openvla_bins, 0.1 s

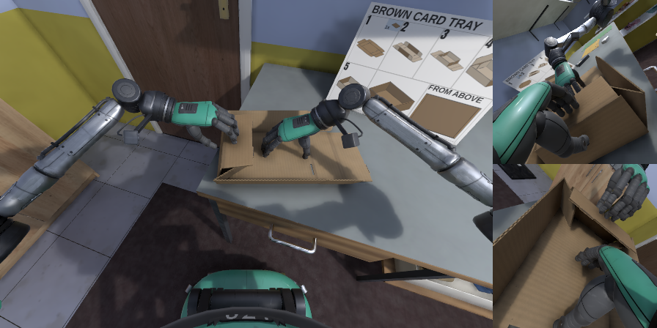R 114 -28 532, -3 56 83, -100 -9 2, 96, tips 15 -12 122, 21 106 124, 4 106 125, -13 107 121, -28 104 102. L -62 -58 475, 45 49 74, -89 25 38, 46, tips 15 -16 124, 21 -78 125, 4 -77 126, -12 -78 122, -28 -80 109. Base. Head 0 44. Camera 1218, 0 -57 -82

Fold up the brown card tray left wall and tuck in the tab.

128 128 128 128 128 128 235 128 128 128 128 128 128 128 128 128 128 128 128 128 128 128 128 128 128 128 130 127 131 128 129 128 128 128 128 127 127 127 128 128 128 128 127 128 128 128 128 128 128
